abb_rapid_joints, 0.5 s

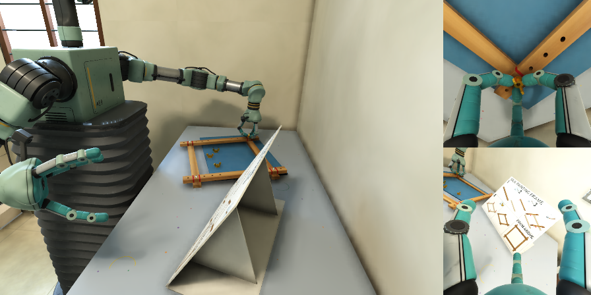R joints -36 27 64 132 -82 71 -156, 295 -396 244, 86 50 -7, 50 -86 -4, 142, tips 0 -82 147, 71 41 147, -71 41 147. L joints 77 37 -82 47 -130 104 158, 608 393 39, -6 0 -100, -100 -1 6, 15, tips 0 18 133, 13 -7 132, -12 -7 132. Torso joints 382. Base. Camera 583 -795 500, -9 91 -41, 99 11 1
T_ROB_R: MoveAbsJ [-35.6,27.3,64.1,131.9,-82.4,71.0,-155.5], vmax, fine, tool0;
T_ROB_R: g_MoveTo 142.1;
T_ROB_R: Set_thumb [0.0,-81.8,146.7];
T_ROB_R: Set_index [70.7,40.8,146.7];
T_ROB_R: Set_middle [-70.7,40.8,146.7];
T_ROB_L: MoveAbsJ [76.5,36.6,-82.1,46.5,-129.5,103.7,157.6], vmax, fine, tool0;
T_ROB_L: g_MoveTo 14.6;
T_ROB_L: Set_thumb [0.0,17.6,132.8];
T_ROB_L: Set_index [13.2,-6.6,132.2];
T_ROB_L: Set_middle [-11.8,-6.7,132.0];
Set_torso [382.1];
Set_base [0.0,0.0,0.0];

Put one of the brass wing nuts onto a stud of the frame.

T_ROB_L: MoveAbsJ [76.6,36.8,-82.2,46.8,-129.5,103.8,157.6], vmax, fine, tool0;
T_ROB_L: g_MoveTo 0.0;
T_ROB_L: Set_thumb [0.0,10.5,127.9];
T_ROB_L: Set_index [5.0,-0.8,126.0];
T_ROB_L: Set_middle [-3.8,-2.8,126.2];
Set_base [0.0,0.1,0.0];
